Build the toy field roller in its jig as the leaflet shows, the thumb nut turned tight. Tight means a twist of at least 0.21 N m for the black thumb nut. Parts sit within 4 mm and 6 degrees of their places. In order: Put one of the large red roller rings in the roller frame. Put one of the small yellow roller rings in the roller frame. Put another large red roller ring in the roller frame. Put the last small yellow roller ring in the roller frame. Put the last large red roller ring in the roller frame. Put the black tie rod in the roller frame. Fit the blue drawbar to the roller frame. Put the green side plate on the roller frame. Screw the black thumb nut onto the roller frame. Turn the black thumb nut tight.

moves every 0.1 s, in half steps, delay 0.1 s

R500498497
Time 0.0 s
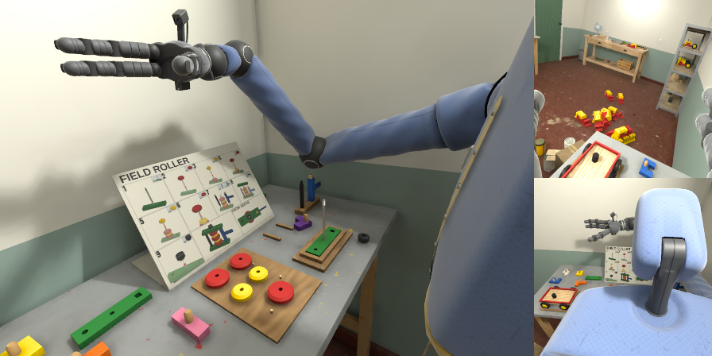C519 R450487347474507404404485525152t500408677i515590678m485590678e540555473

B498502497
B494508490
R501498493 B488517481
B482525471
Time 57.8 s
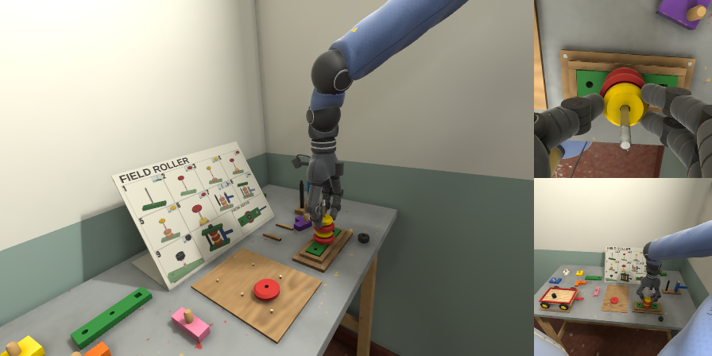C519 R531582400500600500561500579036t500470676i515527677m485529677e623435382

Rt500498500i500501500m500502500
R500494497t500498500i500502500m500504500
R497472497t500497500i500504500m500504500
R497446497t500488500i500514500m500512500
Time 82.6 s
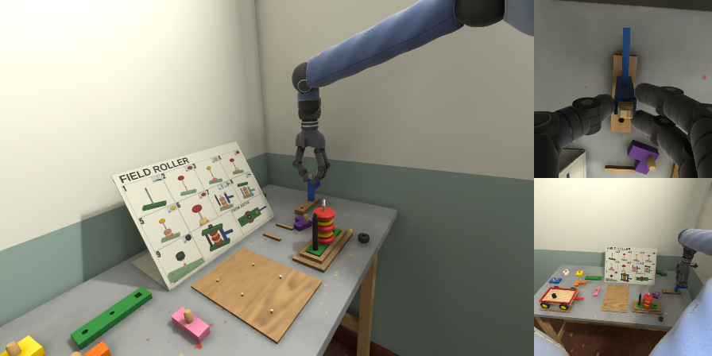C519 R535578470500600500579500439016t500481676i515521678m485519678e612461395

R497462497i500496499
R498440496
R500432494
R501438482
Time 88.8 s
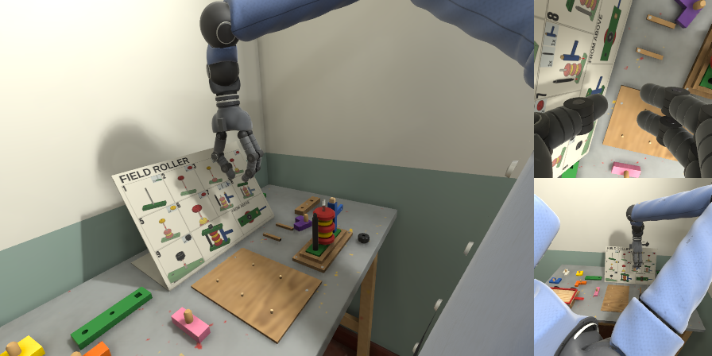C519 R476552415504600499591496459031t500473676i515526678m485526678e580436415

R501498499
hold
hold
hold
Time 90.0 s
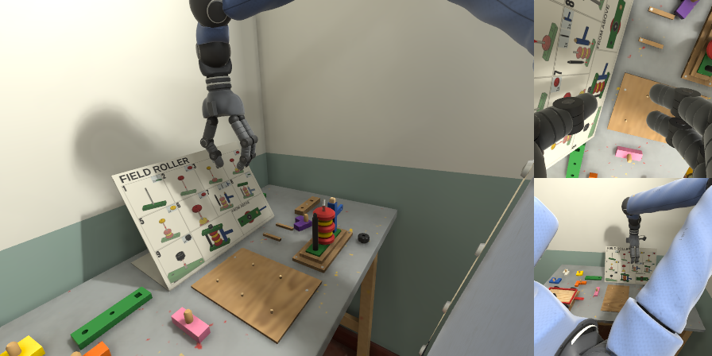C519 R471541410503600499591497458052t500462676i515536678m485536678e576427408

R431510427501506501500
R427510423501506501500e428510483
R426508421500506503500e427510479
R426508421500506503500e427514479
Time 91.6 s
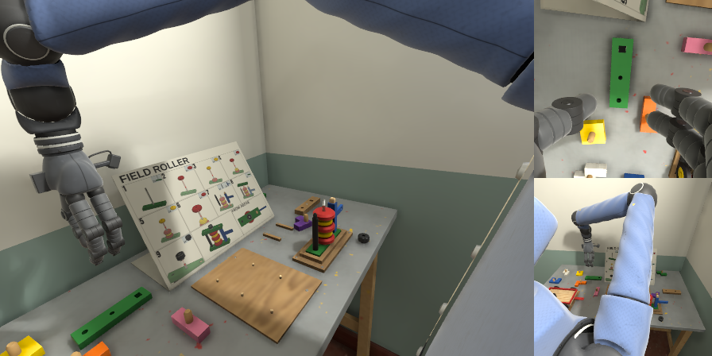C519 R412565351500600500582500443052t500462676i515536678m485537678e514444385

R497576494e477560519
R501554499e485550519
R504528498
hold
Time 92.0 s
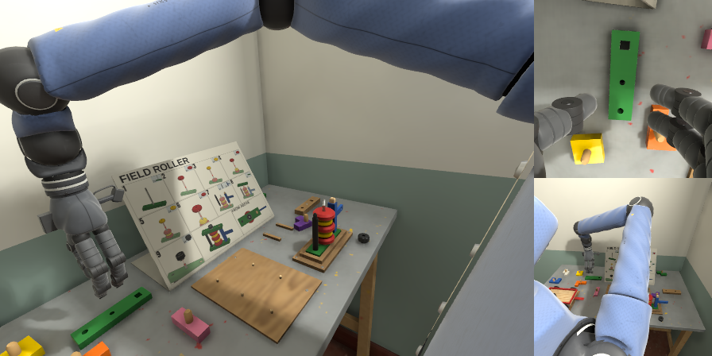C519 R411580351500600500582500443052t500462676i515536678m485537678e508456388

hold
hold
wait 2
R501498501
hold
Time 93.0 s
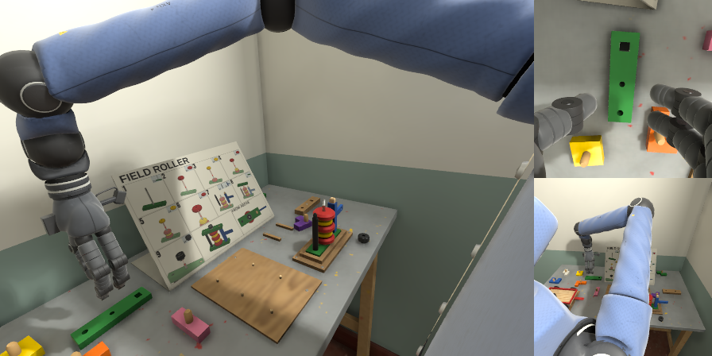C519 R412580351499600500582500443052t500462676i515536678m485537678e508457389

R501558501
R499564501501500499500
R500560500
R501548499500500500500
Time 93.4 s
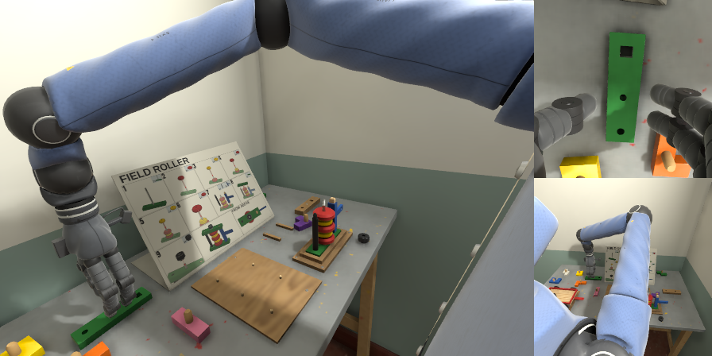C519 R412594352501600500582499443052t500462676i515536678m485537678e505465390

R503536497
R501528499
R501516499
R501504499
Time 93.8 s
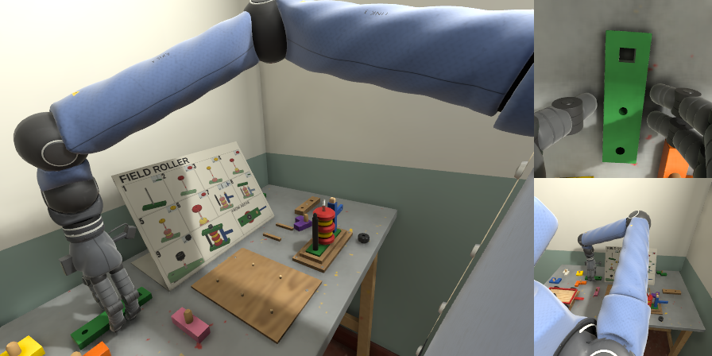C519 R412601352501600500582499443052t500462676i515536678m485537678e503471391

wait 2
Rt500504500i500495500m500495500
hold
Rt500504500
Rt500504500i500495500m500495500
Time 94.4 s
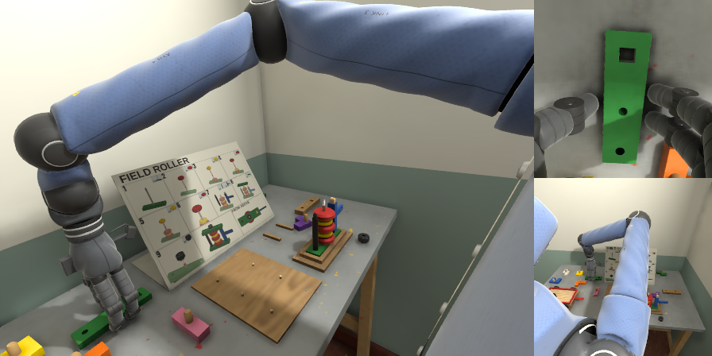C519 R412601352500600500582499443047t500464676i515533678m485534678e503471391

Rt500504500i500495500m500495500
Rt500504500i500495500
Rt500504500i500495500m500495500
Rt500504500i500495500m500495500
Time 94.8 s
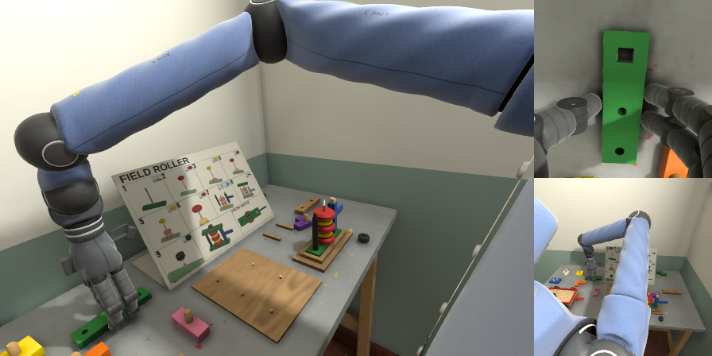C519 R412601352500600500582500443040t500467676i515529678m485530678e503471391

Rt500505500i500495500
Rt500503499i500498499m500498499
Rt500511497i500492498m500493498
Rt500519494i500486496m500487496
R501492499t500521493i500485495m500485495
R501474499i500484495m500484495
R501450499e510468495
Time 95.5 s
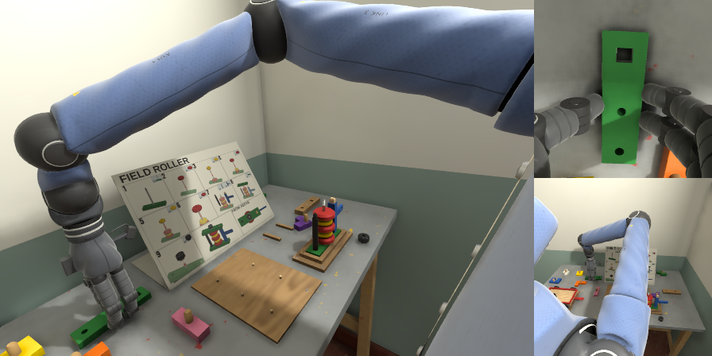C519 R412601352500600500582500443035t500470676i515527678m485527678e503471391

R503430497e512458492
R503416497e517450491
R501408499
R499400499
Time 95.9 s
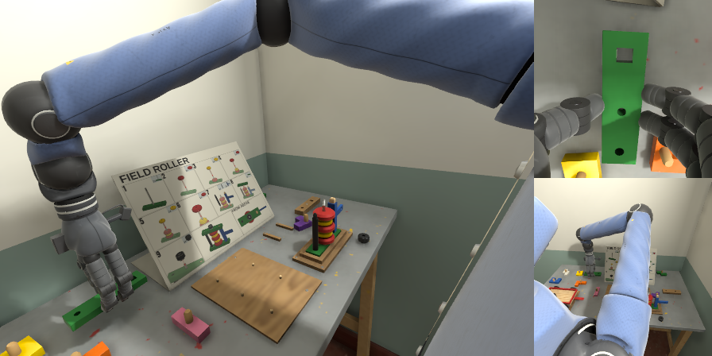C519 R412588352500600500582500443034t500470676i515527678m485527678e507462390

R499400499
R500402497
R501404499
R500414497e515452478
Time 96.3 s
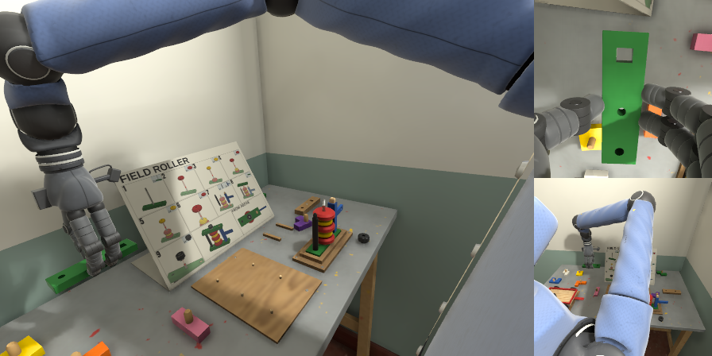C519 R412566352500600500582500443034t500470676i515527678m485527678e511449387

R500434500
R500458497
R500482497
hold
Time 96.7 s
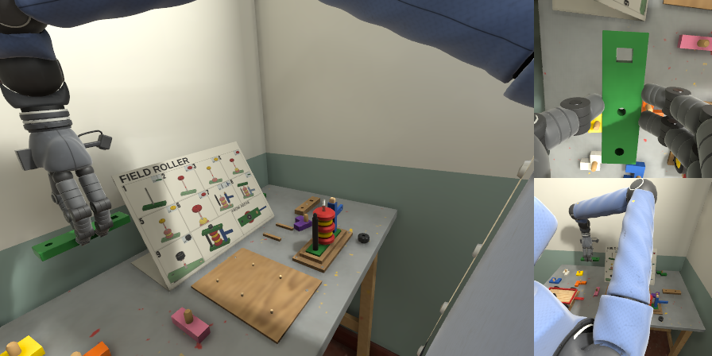C519 R412552352500600500582500443034t500470676i515527678m485527678e515441383

hold
hold
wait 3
R501498496
hold
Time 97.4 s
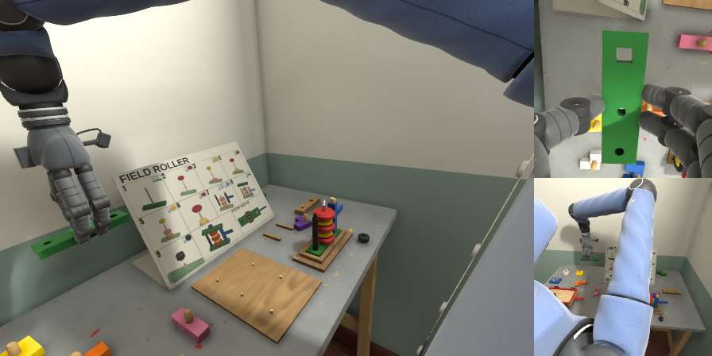C519 R412552352500600500582500443034t500470676i515527678m485527678e514441383

hold
R501496499
hold
B500500495
B499499485
B498498473
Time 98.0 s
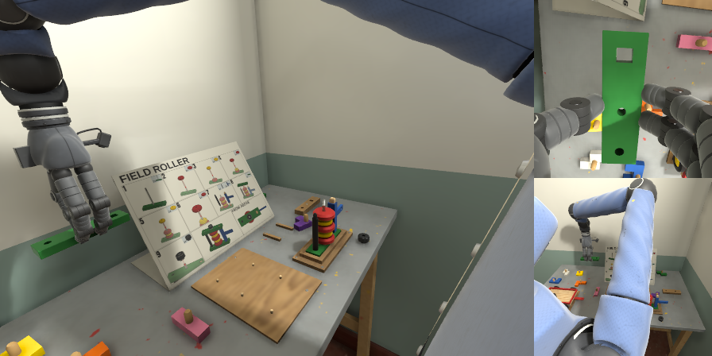C519 R412552352501600500582499442034t500470676i515527678m485527678e515441383

B497497462
B496496452
B495495443
B494495435
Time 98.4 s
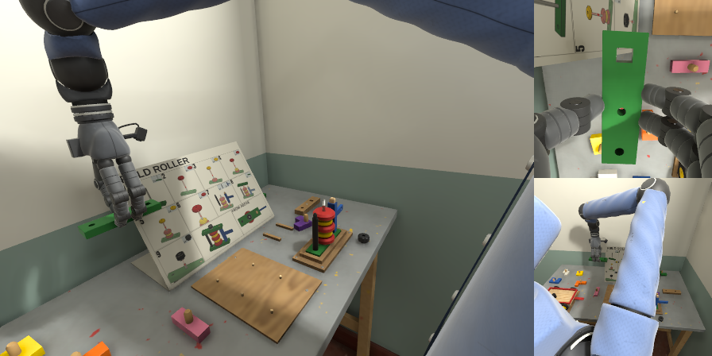C519 R425552367501600500575499434034t500470676i515527678m485527678e531440387

B494494430
B494494425
B493494422
B493494421
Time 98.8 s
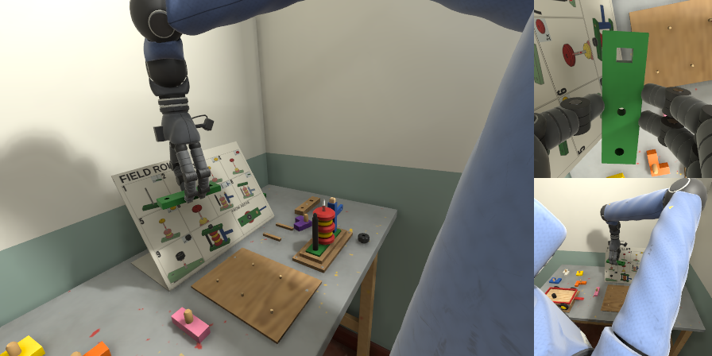C519 R454551391500600500560499420034t500470676i515527678m485527678e562440389

B493494422
B494494425
B494494428
B494494434
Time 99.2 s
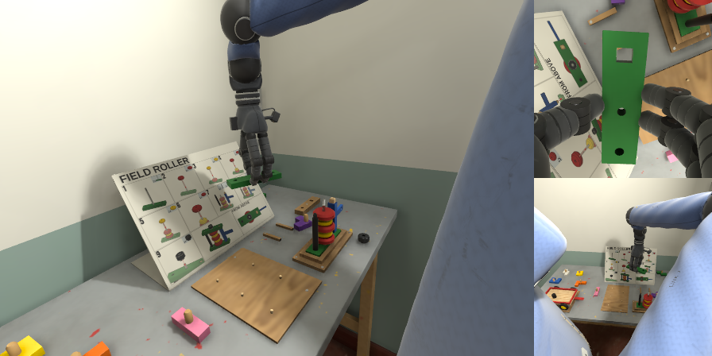C519 R492551410500600500539500408034t500470676i515527678m485527678e596441383

B495495442
B496496450
B497497461
B497498471
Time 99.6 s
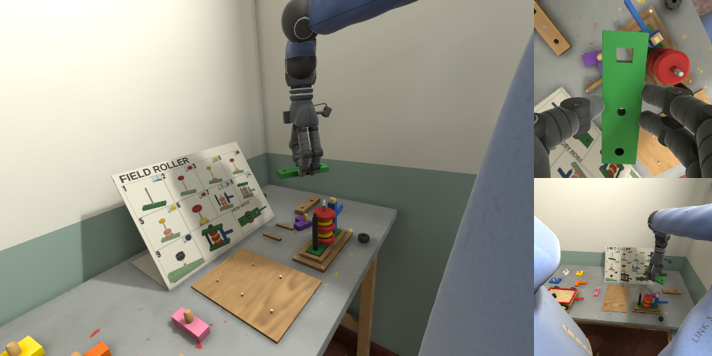C519 R524551419500600500522500402034t500470676i515527678m485527678e622441373

B498499482
B499499493
hold
hold
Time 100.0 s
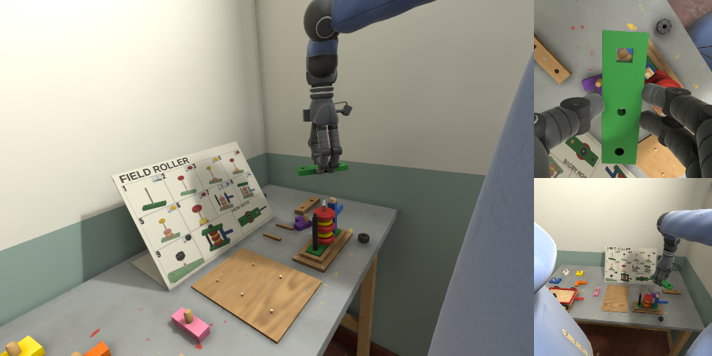C519 R535551420500600500516500401034t500470676i515527678m485527678e629441369

R497500494500496500500
R483506480500480500500
R468512460500462500500
R453520441500446500500
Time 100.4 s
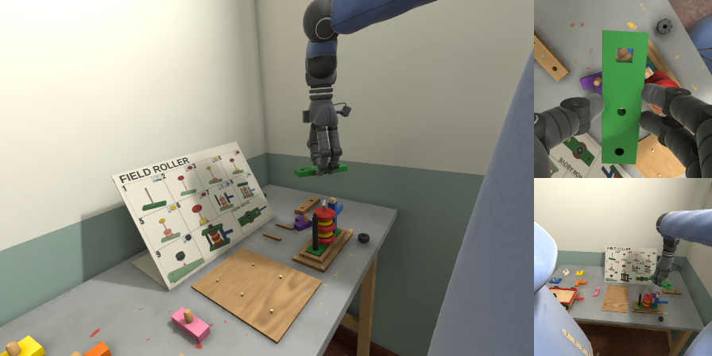C519 R533552419500600499522499403034t500470676i515527678m485527678e629440369

R446524435500436500500
R449524437501436501500
R458522445500442500500
R468518458500456500500
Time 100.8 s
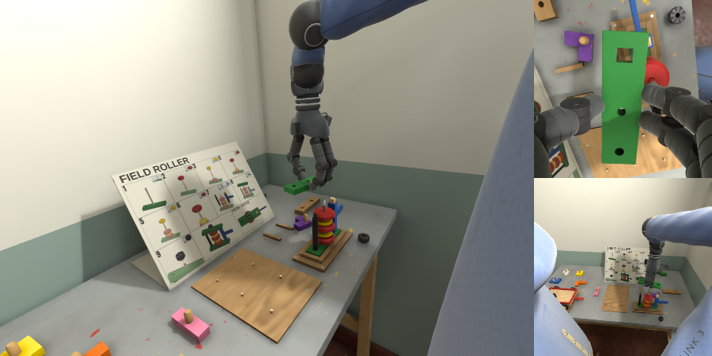C519 R522558406500600500562500422034t500470676i515527678m485527678e621438367

R474516469499472501500
R486508482499486501500e493500499
hold
hold
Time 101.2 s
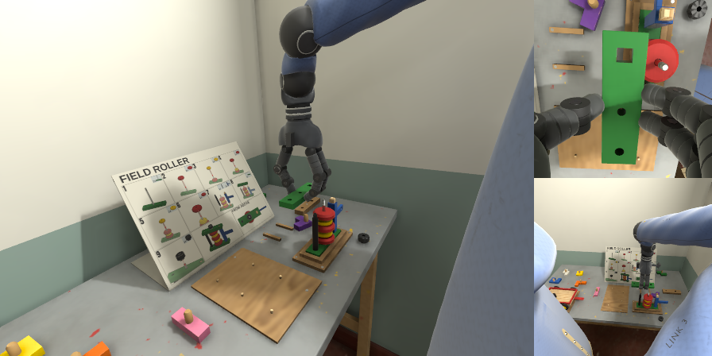C519 R517561399501600500579499439034t500470676i515527678m485527678e616438366

hold
R500498497
hold
R501498496
R503498497
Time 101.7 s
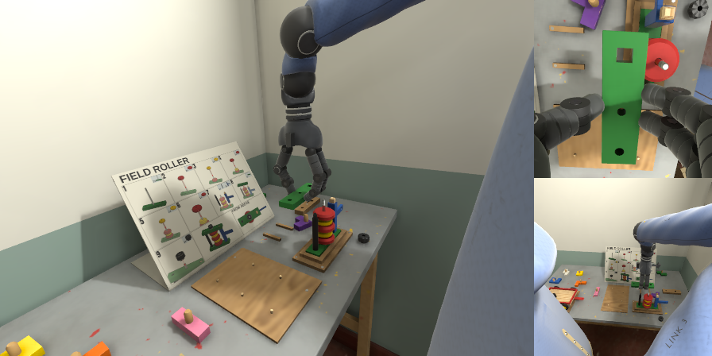C519 R517561399500600500579500439034t500470676i515527678m485527678e616437366

hold
hold
hold
R523496502
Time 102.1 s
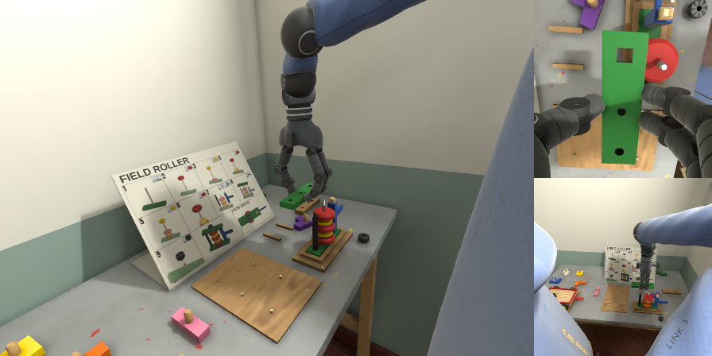C519 R517562399500600500579500439034t500470676i515527678m485527678e616437366

R545498504501502499500
R557498506
R557498506
R546500506500502500500
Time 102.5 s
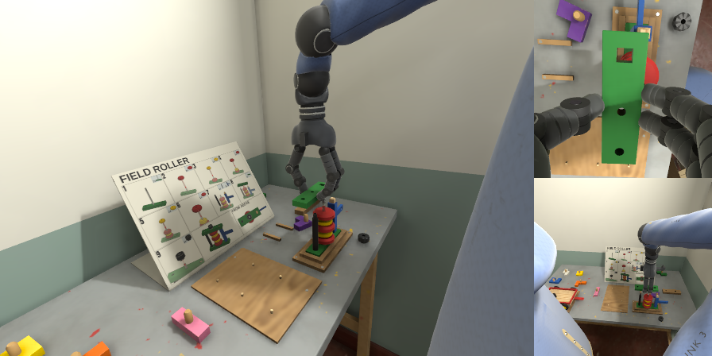C519 R527562400501600500579500438034t500470676i515527678m485527678e623437366

R531504504
R514510499
R501512499
R499514499
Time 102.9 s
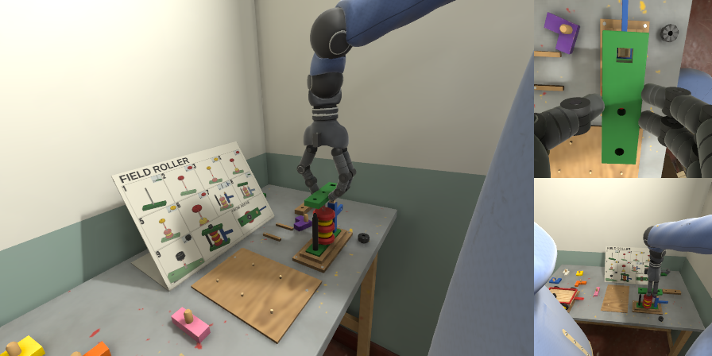C519 R533563401500600500578500438034t500470676i515527678m485527678e630437367

R499514499
R499514499
R500514497
hold
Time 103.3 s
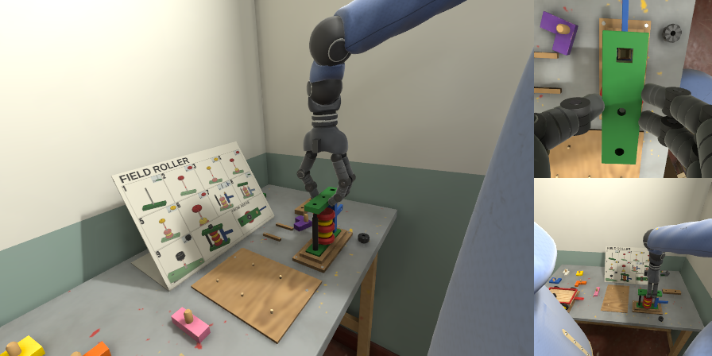C519 R533567401501600500578499438034t500470676i515527678m485527678e629439368

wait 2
R499498499
hold
R497498500
hold
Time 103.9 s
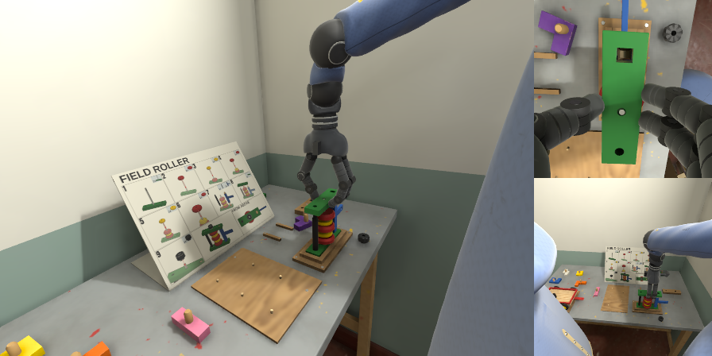C519 R533568401501600500578499438034t500470676i515527678m485527678e629440369

hold
hold
R500502497
R498506496
R498506496
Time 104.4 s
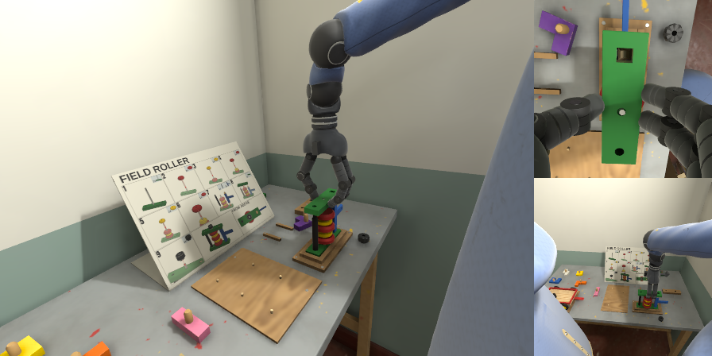C519 R532568401501600500578499438034t500470676i515527678m485527678e629440369

R498506496
hold
hold
R499500499
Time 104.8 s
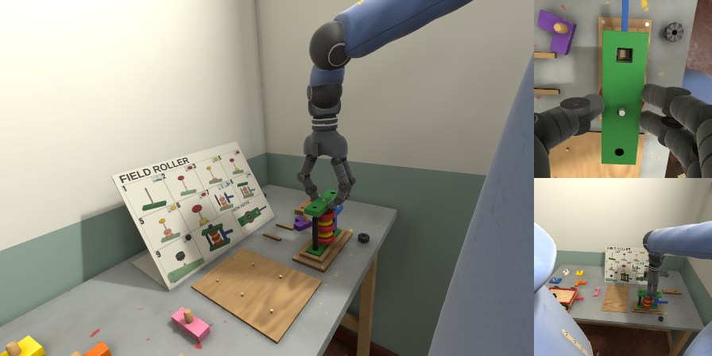C519 R532569401501600500578499438034t500470676i515526678m485527677e629440369

R499488499
R498490496
R498498496
R500504497
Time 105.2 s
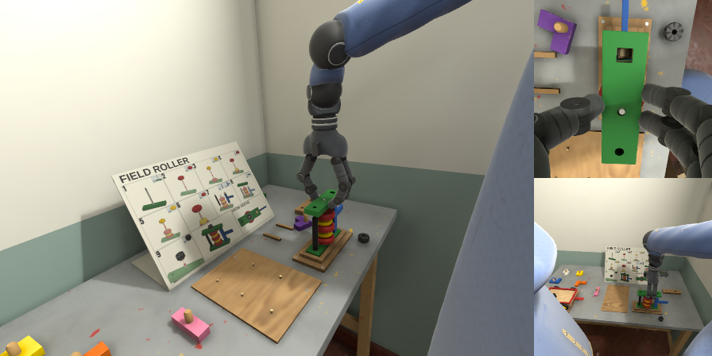C519 R532568401501600500578500438034t500470676i515526678m485527677e629440369

R500506497
R500506497
hold
R499506499
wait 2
R500500497
R500494497
R499498499
